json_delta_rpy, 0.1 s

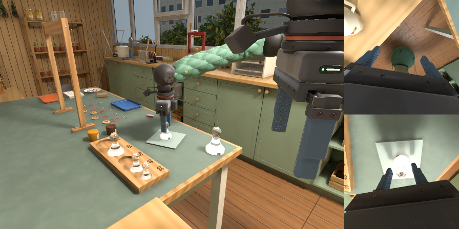R 923 -282 58, 0 0 -100, 0 -100 0, 52. L 618 169 269, 0 0 -100, 0 -100 0, 110. Camera 717 446 406, 22 -90 -36, -97 -24 -1

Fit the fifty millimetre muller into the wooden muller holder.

{"right": {"position": {"x": 0.1, "y": 0.3, "z": -0.4}, "grip": 0.11}}
